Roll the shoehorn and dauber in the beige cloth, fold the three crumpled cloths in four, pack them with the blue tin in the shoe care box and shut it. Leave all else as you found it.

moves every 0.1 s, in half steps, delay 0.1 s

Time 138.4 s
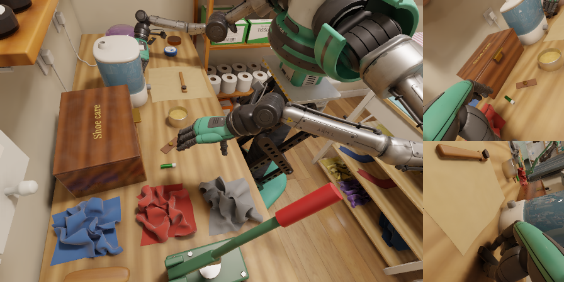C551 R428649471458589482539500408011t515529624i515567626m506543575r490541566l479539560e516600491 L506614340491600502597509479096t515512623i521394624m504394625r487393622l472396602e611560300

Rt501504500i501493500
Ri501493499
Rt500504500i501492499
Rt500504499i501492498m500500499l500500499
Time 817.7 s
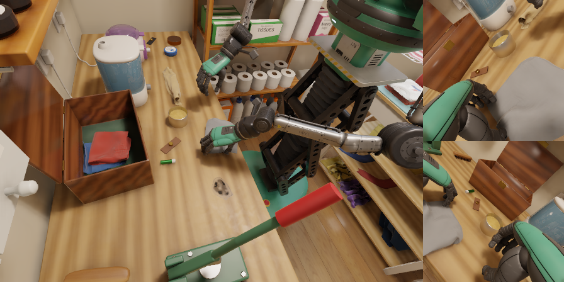C551 R513628419496599490417491445034t514523624i521571626m504571625r487572622l472574610e558558516 L521649366498600500598502481051t515482624i520420625m504413625r488416622l472415609e623586329

Lt499500500i500504500m500505500r500507500l500506500
Lm500504500r500505500l500504500
Ll500503500
Li500502500m500502500r500503500l500503500
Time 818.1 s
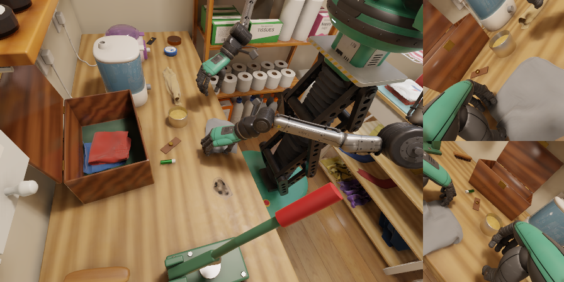C551 R512628419496599490417491445034t514523624i521571626m504571625r487572622l472574610e558558516 L521649366497600500598503481046t515482624i521424625m504419625r488425622l473423609e623586329

Lm500502500l500503500
Lr500502500
L500502498t500504500i500496500m500498500r500496501l500496500
L498500498t500513501i500487501m500489501r500485501l499485500
L496498498500498502500t500519500i500480500m500484500r500479500l500481498
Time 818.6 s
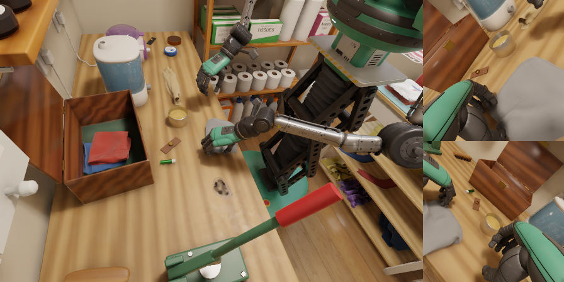C551 R512628419496599490417491445034t514523624i521571626m504571625r487572622l472574610e558558516 L521649366497600500598503481051t515486624i521421626m504417626r488422623l472420610e623586329

L494498501t500518500i500483500m500485500r500481499l500483496
Lt500514499i500491499
Lt500509499m500497500
Lt500506499
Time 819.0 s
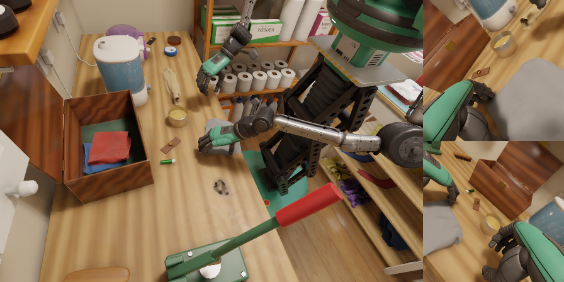C551 R512628419496599490417491445034t514523624i521571626m504571625r487572622l472574610e558558516 L520649366497600500598503482086t515505624i521404626m504403626r488404622l472403606e623586329

L500498500
L500490500t500501500
L500478500t500499500
L500470500t500496501
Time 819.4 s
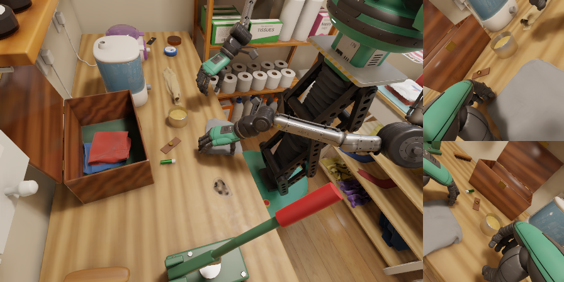C551 R512628419496599490417491445034t514523624i521571626m504571625r487572622l472574610e558558516 L520647366497600500598503482089t515508624i521404625m504403626r488404622l472403606e623586329

L500468500500502500500i500502500m500501500r500502500l500499500
L502472502500510500500t500491501i500505500m500507500r500507500l500503502
L503474506500522500500t500488500i500505500m500511500r500505500l500508503
L505476508500530500500i500505500m500504500r500505500l500508503
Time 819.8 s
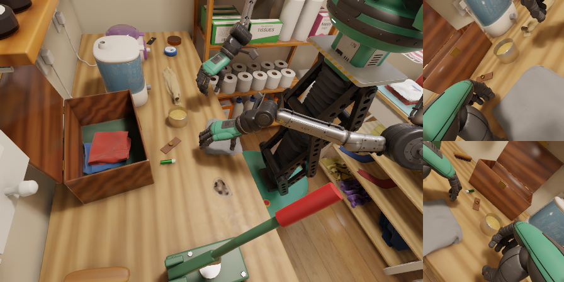C551 R512628419496599490417491445034t514523624i521571626m504571625r487572622l472574610e558558516 L520642366496600500597504475074t515498625i521408625m504409626r488409622l472406607e622584326

L503474508500532500500t500498499i500505500m500504499r500504500l500502501
L505476510502532500500t500501500i500501500r500504500l500502501
L505476510502530500500t500492500i500505500m500505499
L505484506500522500500t500497500i500501500m500501500
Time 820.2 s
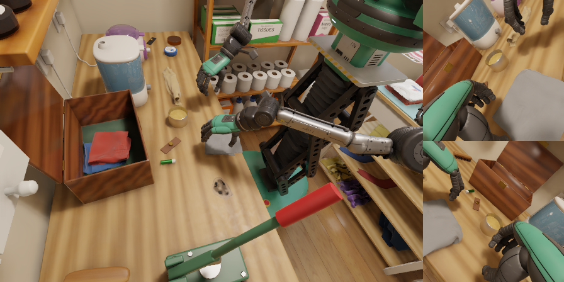C551 R512628419496599490417491445034t514523624i521571626m504571625r487572622l472574610e558558516 L521637368496600501589504455066t515494625i521412625m504414625r488413622l472410609e620580320

Lt500490500i500506500m500502500
Lt500503500i500499500m500499501
L500500500i500499500
Ll500499500
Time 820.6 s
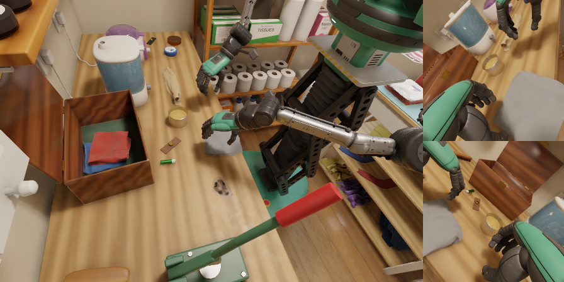C551 R512628419496599490417491445034t514523624i521571626m504571625r487572622l472574610e558558516 L521636368496600501587504451061t515491625i521414625m504414625r488413622l472411609e619579319

R501500492t501505500i500494500m500495500r500495500l500496500 L504502498504494502500t500494500i500506500m500506500r500505500l500503500
R504502476502498500500t501511500i500488500m500489500r500489500l500490500 L511506493509486509500t500489500i500512500m500511500r500510500l500509500
R506504461t501506499i500496499m500498499r500493500l500493500 L519508488511478515500t500489500i500512500m500512500r500512500l500509499
R508506453502498498500t499500500i500497500m500499500r500499500l500499499 L523508486514474517500t500490500i500512500m500512500r500512500
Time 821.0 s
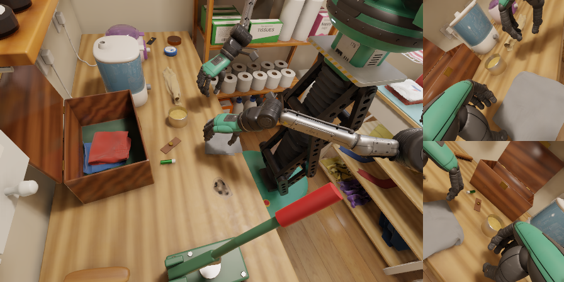C551 R513629415497599490417492444018t515530624i521563626m504564625r487563622l472566610e557560513 L523637367491599506590511458044t515483625i521424625m504423626r488422622l473420610e625580319

R506506455t500502500i500497500m500496500r500497500l500497499 L525508486514474517500t500490500i500512500m500513500r500512500l500507499
R506504455504498500500m500496500r500496500l500495500 L523510488514474517500t500490500i500511500m500511500r500512500l500511500
R504504457m500495500l500495500 L523510490514474517500t500491500i500506500m500506500r500505500l500512500
R504504455504498500500i500497499m500499499 L521510490514474517500t500496500i500503500m500503500r500504500l500505500
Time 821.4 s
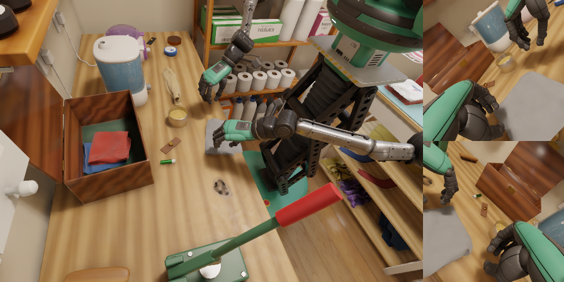C551 R514630406498600492418494443014t515532624i521560626m504561625r487560622l472562609e554564505 L527638365478597513594524477020t515472625i521437626m504437626r488435622l472431609e638583322

R504506455t501511497i500493498m500496499 L523510488514474517500t500499499i500502499m500502499l500504500
R506506455502498498500t500501500i500499500m500499500 L523510488514474517500t500499500i500501500m500501500
R508506455502498498500t500507498i500497499m500498500 L523512488512474517500
R506506457504498500500t499496502i500504501m500501501e486508457 L523512490512472517500
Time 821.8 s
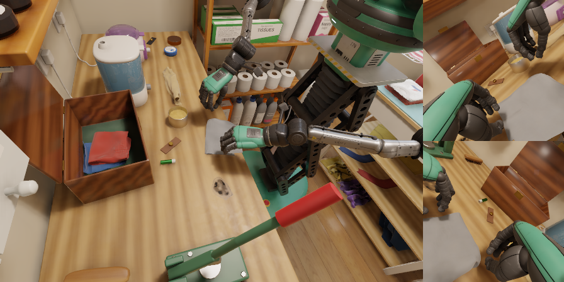C551 R515632397499600494418496442006t516537623i521556625m504559625r487560622l472562609e552568497 L531640363464592516593537497017t515470625i521438625m504438626r488437622l472435609e650587332

R507510445506500499500t500499500i500501500m500499500r500499500l500499500e485510443 L519520492511478515500t500499500
R507518425508500499500t500503499i500498499e486516415 L510532499507488507500
R508526413510500499500t500499500i500501500 L500538504
R506526419 L496530504
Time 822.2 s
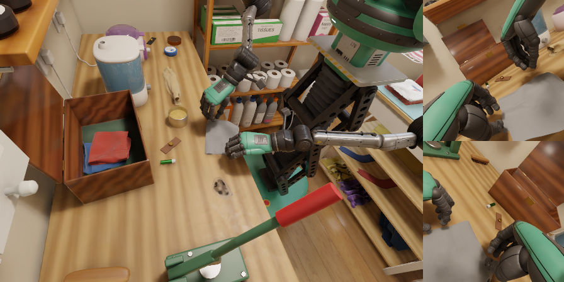C551 R517635384500600499419500442004t516538623i521556624m504558625r487559622l472561609e550571482 L533645362457589517590542509016t515469625i521438626m504438626r488437622l472435609e656590342

R506526435 L498520500
R507524445 L500512500
R506526453 L502508502
R502532462
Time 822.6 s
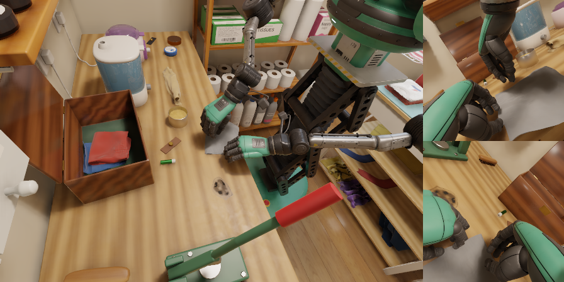C551 R518640372500600500419500442008t515535624i521559625m504558625r487559622l472561609e551573469 L533648362457589517590542508013t515466624i521438626m504438626r488437622l472435609e655591343

R500536476 Lt499503501
R499530488 Lt500504501
R500524498 Lt499505501
R500520500 Lt499506501
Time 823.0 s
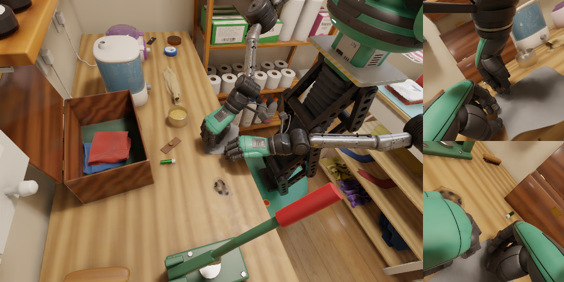C551 R518647369500600500419500442008t515535624i521559625m504558625r487559622l472561609e553575464 L533648362457589517590542508013t515466624i521438626m504438626r488437622l472435609e655591343

R502516500 Lt499506501
Lt499507501
R498502498
R492500499t500502500r500496500l500496500 Lt499507502
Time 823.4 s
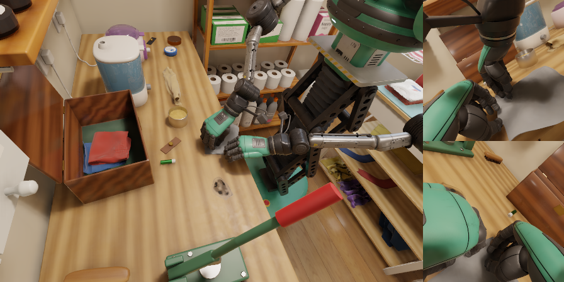C551 R518649368500600500419500442008t515535624i521558625m504558625r487559622l472561609e554576463 L533648362457589517590542508013t515466624i521438626m504438626r488437622l472435609e655591343

R488500499t501507498i500497499m500498499r500495500l500495500e492492497 Lt499508502
R488500499t501512497i500495499m500497499
R488500499r500497500 L500506500
R490500499t499494502i500503501m500502501r500504500l500504500 Lt500509502
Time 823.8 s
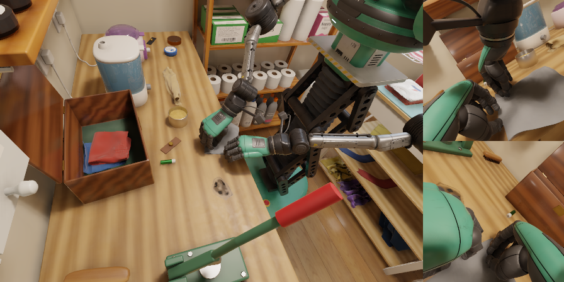C551 R516649368500600500419500442000t516544622i521555624m504556624r487554622l472556609e553575462 L533648362457588517590542508014t515467624i521438626m504438626r488437622l472435609e655591343

R488500499l500505500
R488500499i500504501
R486500497 Lt499509502
R486500497i500503501
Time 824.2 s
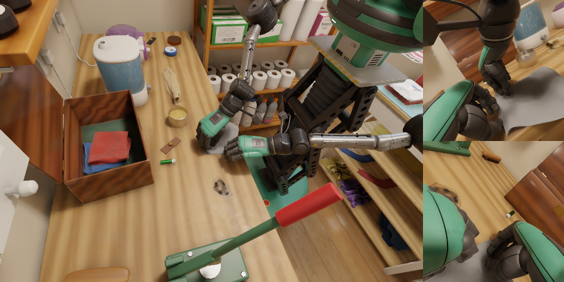C551 R514649368500600500419500442007t515536624i521557625m504558625r487559622l472561609e553574462 L533648362457588517590543508014t515467624i521438626m504438626r488437622l472435609e655591343

R488500499i500503501 Lt499510501
R488500499t500499500
R488500499i500503501
R488500497 Lt499510502
